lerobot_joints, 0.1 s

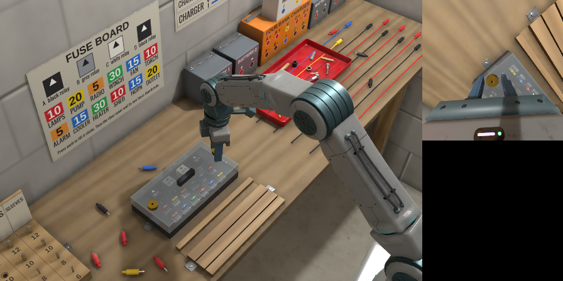R joints 8 43 -10 81 8 56 -64, 641 -146 71, 0 0 -100, -70 72 0, 38. Torso joints 496. Base. Camera 124 705 1150, 37 -59 -72, -84 -54 1
{"j1.pos": 8.0, "j2.pos": 43.4, "j3.pos": -9.8, "j4.pos": 80.8, "j5.pos": 8.2, "j6.pos": 56.4, "j7.pos": -64.0, "grip.pos": 35, "t1.pos": 496.1, "forward.pos": 0.0, "left.pos": 0.0, "turn_left.pos": 0.0}

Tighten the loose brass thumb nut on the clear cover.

{"j1.pos": 12.3, "j2.pos": 42.9, "j3.pos": -2.9, "j4.pos": 81.1, "j5.pos": 2.2, "j6.pos": 55.6, "j7.pos": -87.9, "grip.pos": 35, "t1.pos": 496.1, "forward.pos": 0.1, "left.pos": 0.0, "turn_left.pos": 0.0}
